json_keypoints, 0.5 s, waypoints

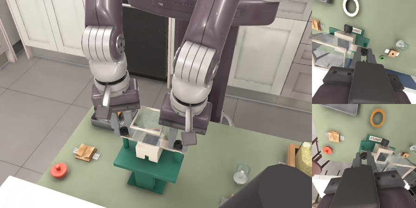R 498 -74 141, 1 9 -100, -42 91 8, 20. L 499 59 140, -2 -10 -100, -8 99 -9, 20. Base. Camera 902 146 647, -69 -24 -69, -32 95 -1
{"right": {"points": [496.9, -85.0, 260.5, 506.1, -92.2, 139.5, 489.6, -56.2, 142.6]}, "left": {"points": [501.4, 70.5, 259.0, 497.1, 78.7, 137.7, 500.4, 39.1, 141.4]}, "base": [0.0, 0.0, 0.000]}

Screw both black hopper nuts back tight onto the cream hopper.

{"right": {"points": [497.6, -85.2, 260.5, 509.2, -98.0, 138.6, 486.4, -48.6, 143.5]}, "left": {"points": [501.0, 71.7, 259.1, 497.2, 86.4, 137.0, 501.1, 32.0, 142.6]}, "base": [-0.3, -0.1, 0.000]}
